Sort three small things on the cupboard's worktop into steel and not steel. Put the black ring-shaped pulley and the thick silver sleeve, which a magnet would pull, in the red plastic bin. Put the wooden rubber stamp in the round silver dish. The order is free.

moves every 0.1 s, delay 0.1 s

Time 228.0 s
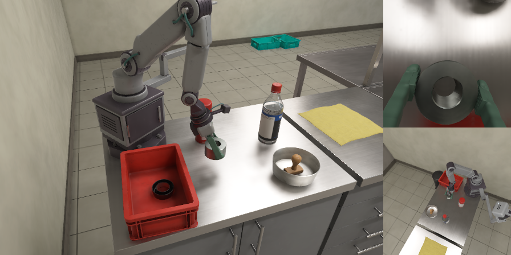C535 R517653429539592504506501400074

R477474460500515500500
R474476460499516500500
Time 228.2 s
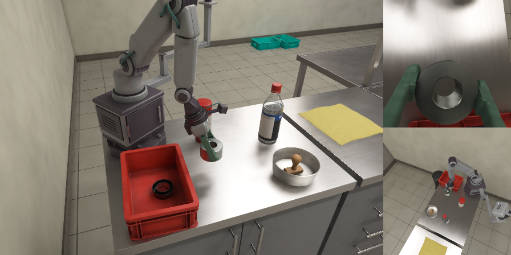C535 R513647420540592499495502400074

R470481462499517501500
R466485463499517500500
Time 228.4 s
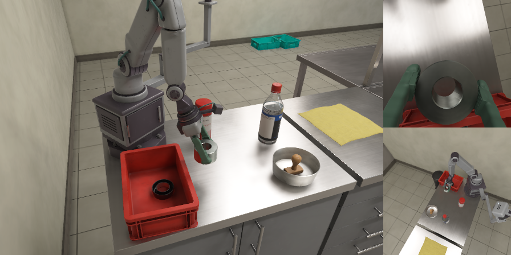C535 R507642412539592494483501401074

R463491465499517500500
R460496467499518500500
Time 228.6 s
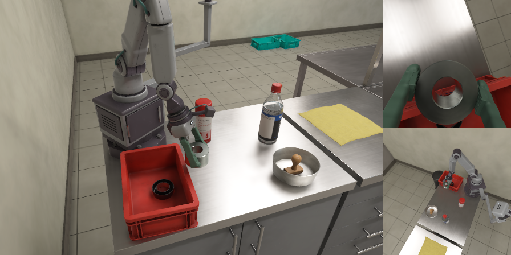C535 R500640403538592489471501404074

R461503469499518500500
R463511471499517500500
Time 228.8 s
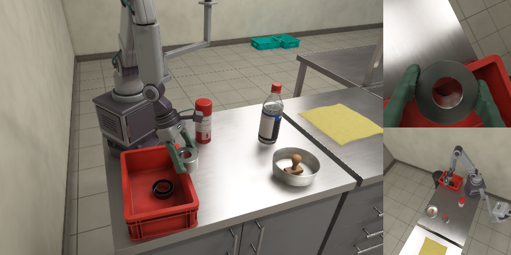C535 R492639396536592484458500409074

R468523473500517500500
R474532476500517500500
